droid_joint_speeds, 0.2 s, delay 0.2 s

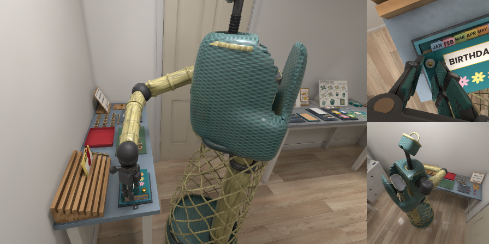R joints 66 -17 74 94 -113 -84 -60, 335 406 872, 0 0 -100, -7 -100 0, 26. Torso joints 825. Base. Camera -16 912 1596, 23 -84 -50, -95 -30 8

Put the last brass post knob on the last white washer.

[0.03, 0.01, 0.01, 0.04, 0.02, -0.01, 0.01, 0.72, 0.001, 0.000, 0.000, 0.00]
